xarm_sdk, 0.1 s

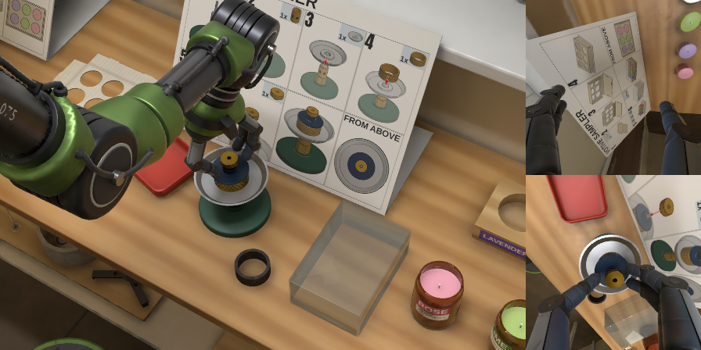R 472 -48 131, 11 0 -99, 99 -4 11, 34, tips 0 -26 145, 12 25 146, -12 25 146. L 383 547 280, 34 29 -89, -94 11 -33, 126, tips 0 75 145, 12 -74 147, -12 -74 147. Base. Camera 39 -726 1154, 35 48 -80, 77 -64 -4
right.set_servo_cartesian([471.5, -48.0, 131.2, 173.4, -0.5, 87.7])
right.set_gripper_position(232)
right.move_thumb(0.0, -26.3, 145.5)
right.move_index(11.5, 25.2, 146.3)
right.move_middle(-11.5, 25.1, 146.0)
left.set_servo_cartesian([383.4, 546.9, 279.9, -159.9, 17.8, -90.1])
left.set_gripper_position(850)
left.move_thumb(0.0, 75.2, 145.4)
left.move_index(11.5, -74.1, 146.5)
left.move_middle(-11.5, -74.0, 146.5)
base.move(0.0, 0.0, 0.0)

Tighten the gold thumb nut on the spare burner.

right.set_servo_cartesian([472.1, -49.8, 131.5, 173.8, -0.1, 126.2])
right.move_thumb(0.0, -26.7, 145.5)
right.move_index(11.5, 25.3, 146.3)
right.move_middle(-11.5, 24.7, 145.9)
left.set_servo_cartesian([383.2, 546.8, 280.0, -159.7, 17.9, -90.1])
left.move_middle(-11.5, -74.1, 146.5)
base.move(0.1, -0.1, 0.0)
